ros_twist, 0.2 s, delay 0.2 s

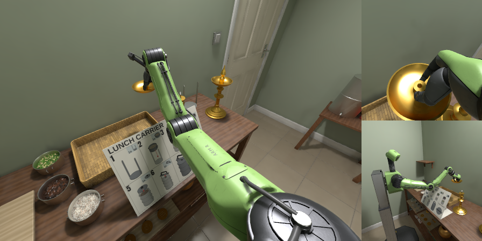R 771 -260 315, 30 31 -90, 73 -68 1, 12, tips 14 28 124, 15 65 125, 7 45 63, -10 42 56. Base. Head -33 40. Camera 123 -47 641, 64 -42 -64, -55 -84 0

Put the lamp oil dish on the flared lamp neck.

twist: {linear: {x: -0.033, y: -0.044, z: 0.001}, angular: {x: 0.00, y: 0.01, z: -0.13}}
gripper: {position: 0.000}
thumb: {thumb_x: 0.000, thumb_y: 0.000, thumb_z: 0.000}
index: {index_x: 0.000, index_y: 0.000, index_z: 0.000}
middle: {middle_x: 0.000, middle_y: 0.000, middle_z: 0.000}
ring: {ring_x: 0.000, ring_y: 0.000, ring_z: 0.000}
cmd_vel: {linear: {x: 0.000, y: 0.000}, angular: {z: 0.01}}
head: {pan: 0.00, tilt: 0.00}
